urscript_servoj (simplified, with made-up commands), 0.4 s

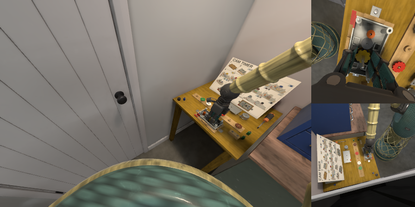R joints 144 21 4 123 -44 -28 -9, 609 -291 841, 0 0 -100, 66 -75 0, 41. Torso joints 564. Camera 130 14 1413, 69 12 -72, 17 -98 0
servoj([2.5130, 0.3591, 0.0765, 2.1408, -0.7726, -0.4872, -0.1613])
rq_move(162)
set_torso([0.564])

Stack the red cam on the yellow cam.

servoj([2.5381, 0.3651, 0.0817, 2.1437, -0.7623, -0.5120, -0.1690])
rq_move(140)
